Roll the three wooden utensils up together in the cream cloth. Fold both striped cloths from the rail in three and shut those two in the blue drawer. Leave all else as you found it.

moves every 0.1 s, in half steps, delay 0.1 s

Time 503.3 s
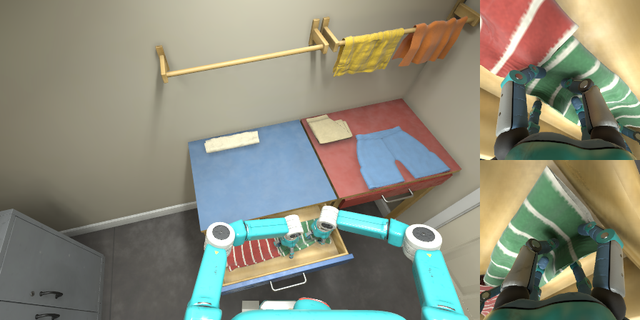C556 R575790339500600500523500403020t500489623i543500623m500523624r463500624e635710306 L541789332500600500477500597057t500511623i536500623m500441628r463500623e475712312

Rm500510502 Lm500492497
Rm500510501 Lm500495498
Rm500510501 Lm500496498
Rm500511500 Lm500495498
Rm500511500
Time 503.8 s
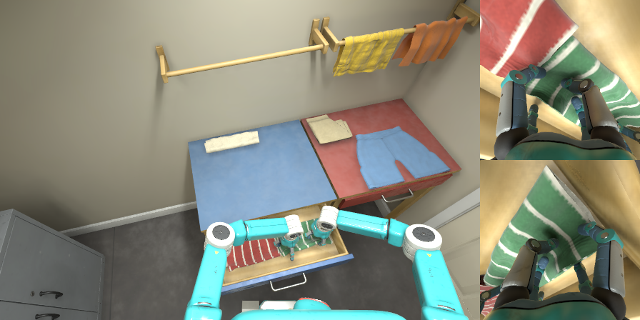C556 R575790339500600500523500403035t500489623i543500623m500537627r463500624e635710306 L541789332500600500477500597066t500511623i536500623m500432625r463500623e475712312

Rm500511500
Rm500511499 Lm500498499
Rm500511499
Rm500511498
Rm500511498
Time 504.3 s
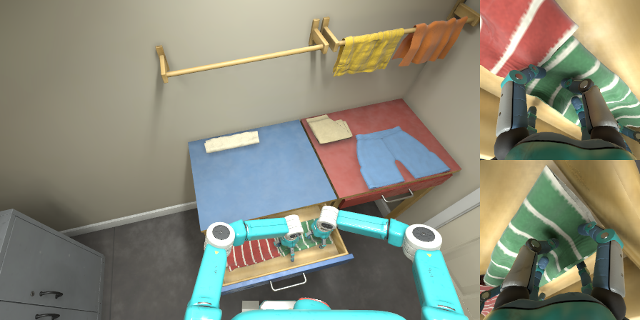C556 R575790339500600500523500403051t500489623i543500623m500553627r463500624e635710306 L541789332500600500477500597070t500511623i536500623m500428623r463500623e475712312

Rm500509498
Rm500507499
Rm500505499 L500496498
R500494498m500504499 L500494498
R500492498m500504499 L500490500
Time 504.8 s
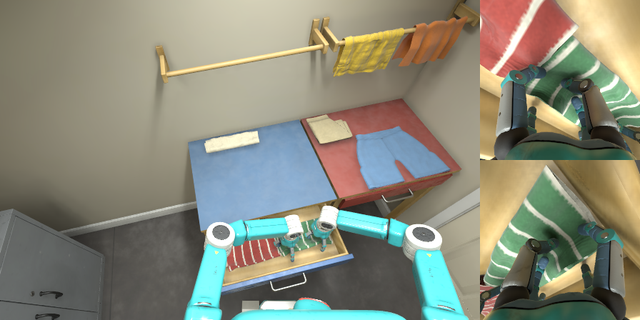C556 R575790339500600500523500403063t500489623i543500623m500566625r463500624e635710306 L541789332500600500477500597071t500512623i536500623m500427623r463500623e475712312

R500484498 L500484498
R500476498m500503499 L497476497
R497468497m500503499 L497468497
R495462495 L497462497
R495456495502500500500m500502500 L497458495504500501500e490470510
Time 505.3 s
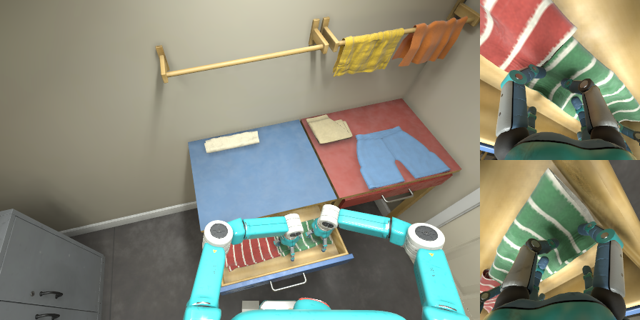C556 R575786338500600500523500403068t500489623i543500623m500570623r463500624e636708307 L540784331500600500477500597071t500512623i536500623m500427623r463500623e473709313

R494452493506500501500 L492452493507500503500
R494446491509500502500m500501500 L490446490507500503500
R492440490507500503500 L487440488507500503500
R492434490506500501500 L485436487507500503500
R491436488506500501500 L485436487506500501500
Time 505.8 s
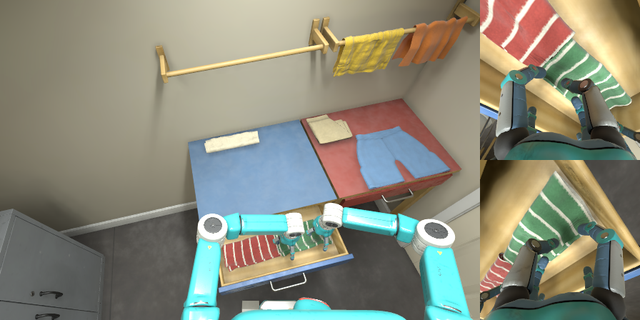C556 R573773337498600505523506403070t500489623i543500623m500572623r463500624e639701308 L538772330499600505477494597071t500512623i536500623m500427623r463500623e469701315

R492442490506500501500 L487442488506500501500
R494454491504500501500 L490454490504500501500
R497468495 L492470492
R499484496
L500494498
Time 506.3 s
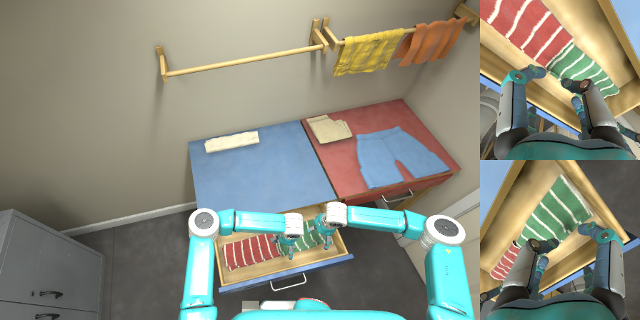C556 R572760335498599510523510403070t500489623i543500623m500572623r463500624e641694308 L535759327498599510477490597071t500512623i536500623m500427623r463500623e465693317

hold
hold
hold
R502500489 L495494495
R504504481 L488492492502500502500
R507508468 L481488490
